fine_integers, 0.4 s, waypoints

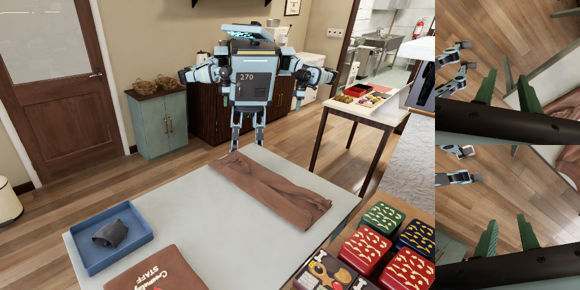R 379 -217 1070, -1 1 -100, 100 0 -1, 32. L 428 250 1057, 7 0 -100, 97 -22 6, 34. Base. Camera 1879 -276 1649, -86 0 -51, 0 100 0
37890,-21696,107043,-22119,-22157,43,3168,42827,25022,105747,24189,19374,779,3394,0,0,0

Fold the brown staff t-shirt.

37885,-21897,107031,-22183,-22223,-17,3168,42885,24818,105784,24158,19346,896,3394,677,-1960,230
